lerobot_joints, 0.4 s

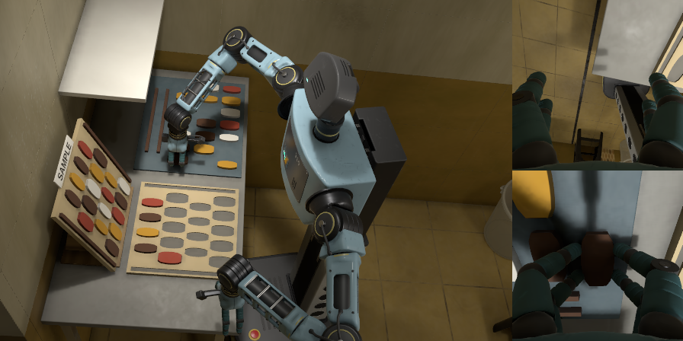R joints 58 71 -95 102 70 -58 -40, 387 -353 33, 0 0 -100, 22 98 0, 33, tips 19 -25 130, 19 24 131, -19 25 131, -19 -25 131. L joints 35 80 -55 136 -110 83 -35, 322 271 171, 0 0 -100, 0 -100 0, 112, tips 19 66 131, 19 -66 131, -19 -66 131, -19 66 131. Torso joints 799. Base. Camera 524 830 1628, -20 -55 -81, -97 20 11
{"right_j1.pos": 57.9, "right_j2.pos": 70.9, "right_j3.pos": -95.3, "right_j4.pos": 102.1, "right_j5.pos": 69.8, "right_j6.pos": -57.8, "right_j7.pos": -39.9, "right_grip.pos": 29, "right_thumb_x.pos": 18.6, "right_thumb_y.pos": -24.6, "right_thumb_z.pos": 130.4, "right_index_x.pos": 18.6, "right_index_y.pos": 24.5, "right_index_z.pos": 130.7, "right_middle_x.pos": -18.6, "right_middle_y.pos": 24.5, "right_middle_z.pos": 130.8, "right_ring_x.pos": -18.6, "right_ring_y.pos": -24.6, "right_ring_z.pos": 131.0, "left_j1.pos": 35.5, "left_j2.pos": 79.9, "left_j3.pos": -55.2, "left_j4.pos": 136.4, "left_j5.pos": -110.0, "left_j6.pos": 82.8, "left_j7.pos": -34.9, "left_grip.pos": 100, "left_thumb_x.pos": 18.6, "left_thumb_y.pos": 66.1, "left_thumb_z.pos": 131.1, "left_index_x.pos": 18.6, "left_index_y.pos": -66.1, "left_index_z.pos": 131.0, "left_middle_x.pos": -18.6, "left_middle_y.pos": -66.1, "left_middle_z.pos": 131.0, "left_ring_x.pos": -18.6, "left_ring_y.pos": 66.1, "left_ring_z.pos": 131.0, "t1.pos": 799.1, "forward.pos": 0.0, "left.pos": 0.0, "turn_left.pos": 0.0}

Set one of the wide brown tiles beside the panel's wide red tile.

{"right_j1.pos": 60.3, "right_j2.pos": 67.2, "right_j3.pos": -93.0, "right_j4.pos": 107.4, "right_j5.pos": 68.3, "right_j6.pos": -64.9, "right_j7.pos": -32.1, "right_grip.pos": 16, "right_thumb_x.pos": 18.6, "right_thumb_y.pos": -19.4, "right_thumb_z.pos": 129.1, "right_index_x.pos": 18.6, "right_index_y.pos": 14.9, "right_index_z.pos": 128.2, "right_middle_x.pos": -18.6, "right_middle_y.pos": 14.6, "right_middle_z.pos": 128.4, "right_ring_x.pos": -18.6, "right_ring_y.pos": -14.5, "right_ring_z.pos": 128.5, "left_j1.pos": 35.5, "left_j2.pos": 79.8, "left_j3.pos": -55.2, "left_j4.pos": 136.4, "left_j5.pos": -110.0, "left_j6.pos": 82.8, "left_j7.pos": -35.0, "left_grip.pos": 100, "left_thumb_x.pos": 18.6, "left_thumb_y.pos": 66.1, "left_thumb_z.pos": 131.0, "left_index_x.pos": 18.6, "left_index_y.pos": -66.2, "left_index_z.pos": 131.0, "left_middle_x.pos": -18.6, "left_middle_y.pos": -66.2, "left_middle_z.pos": 131.0, "left_ring_x.pos": -18.6, "left_ring_y.pos": 66.2, "left_ring_z.pos": 131.0, "t1.pos": 799.0, "forward.pos": -0.1, "left.pos": -0.2, "turn_left.pos": 0.0}
